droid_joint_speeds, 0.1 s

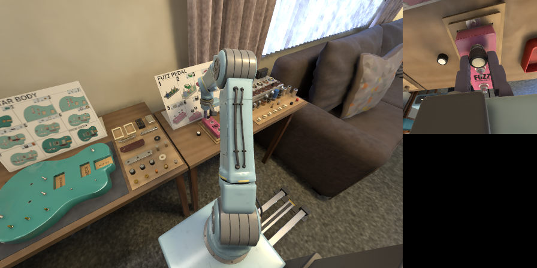R joints 33 41 11 92 -24 57 -34, 561 -243 875, -1 1 -100, 1 -100 -1, 24. Torso joints 461. Camera 7 142 1448, 58 -37 -73, -54 -84 0

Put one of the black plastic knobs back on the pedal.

[0.00, 0.03, 0.00, 0.01, 0.01, -0.05, 0.02, 0.78, -0.001]
